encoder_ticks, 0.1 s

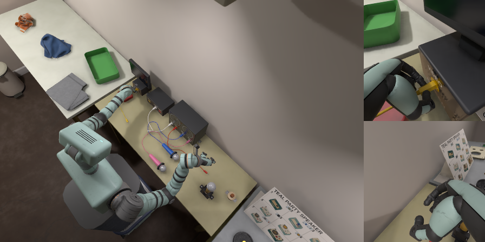R joints 35 13 8 121 40 -135 138, 532 -295 294, 66 30 -69, 26 -95 -17, 13, tips 14 21 90, 14 58 92, 5 36 63. L joints 32 29 14 57 19 -67 109, 587 526 31, 54 -20 -82, -5 -98 20, 1, tips 13 -30 90, 15 -49 91, 5 -38 53. Torso joints 303. Base. Camera 90 -443 1464, 36 32 -88, 73 -68 6
2447,2191,2135,3420,2498,506,3620,13,14,21,90,14,58,92,5,36,63,2411,2373,2204,2692,2259,1286,3285,1,13,-30,90,15,-49,91,5,-38,53,303,0,0,2048

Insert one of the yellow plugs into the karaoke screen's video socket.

2447,2194,2134,3415,2497,512,3620,14,13,21,90,14,58,92,5,36,62,2427,2374,2197,2671,2255,1298,3283,0,17,-49,78,19,-30,78,5,-38,52,303,0,0,2048
